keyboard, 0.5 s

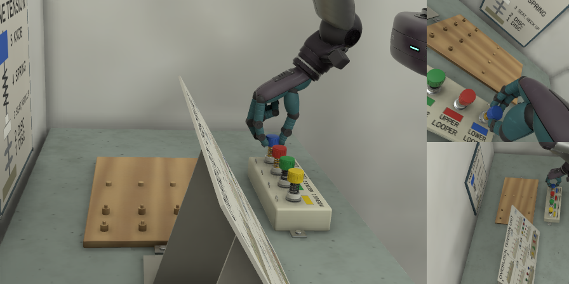R 129 347 1126, 0 100 -1, -100 0 -10, 16, tips 14 30 124, 23 61 125, 6 60 125, -10 41 57, -22 42 51. Base. Camera 423, 2 30 95, 100 -5 0

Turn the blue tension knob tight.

> d1 w1 e52 x15 thumb 0 1 0 ring 0 2 -1
